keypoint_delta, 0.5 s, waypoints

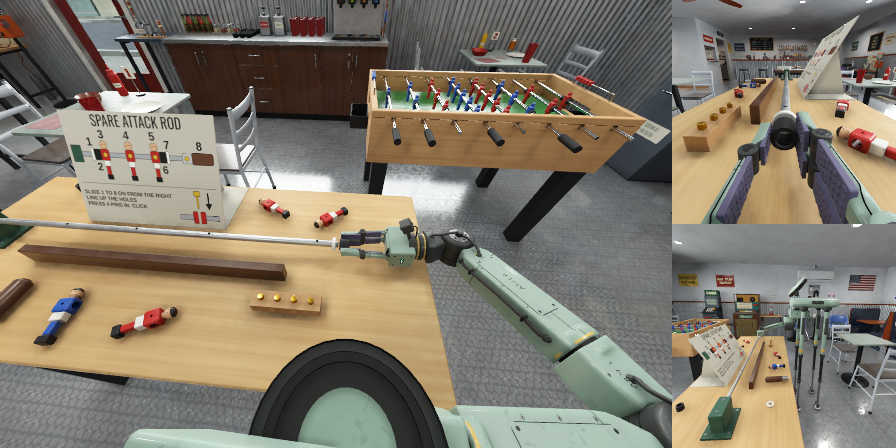R 30 433 327, -100 6 7, 7 0 100, 26. Base. Camera 493, 0 74 68, 100 0 0

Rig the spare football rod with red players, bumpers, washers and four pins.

R483500501500500509499500493
